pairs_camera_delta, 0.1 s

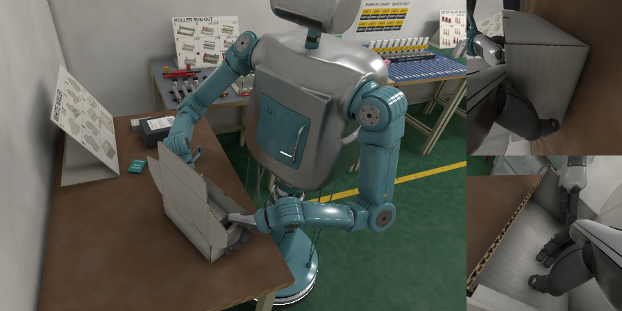R -113 178 972, -7 78 62, 54 55 -64, 23, tips 14 28 124, 21 66 125, 4 66 125. L -27 258 861, -55 83 11, 67 52 -53, 20, tips 14 -29 124, 20 -64 125, 4 -65 125. Base. Camera 766, 7 -78 -62

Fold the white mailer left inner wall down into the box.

R: position x=+2 y=-19 z=-16 rotation rx=+0.1 ry=+0.1 rz=-0.2 grip=+20 thumb thumb_x=+2 thumb_y=-12 thumb_z=+0 index index_x=+0 index_y=+16 index_z=+0 middle middle_x=+0 middle_y=+11 middle_z=+0 | L: position x=+1 y=+13 z=+7 rotation rx=-1.6 ry=-0.1 rz=+0.4 grip=+3 thumb thumb_x=+1 thumb_y=+1 thumb_z=+0 index index_x=+0 index_y=-2 index_z=+0 middle middle_x=+0 middle_y=-1 middle_z=+0 | base forward=+0 left=+0 turn_left=+0.0
